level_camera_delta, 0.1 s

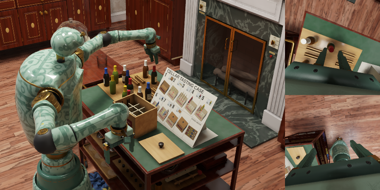R -94 1032 1241, 0 100 0, -78 0 -62, 110. L 79 1114 2294, 18 97 14, 63 -1 -78, 36. Base. Camera 2072, 0 51 86, 100 0 0

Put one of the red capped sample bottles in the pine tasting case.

R500500500 L500505501501500500500
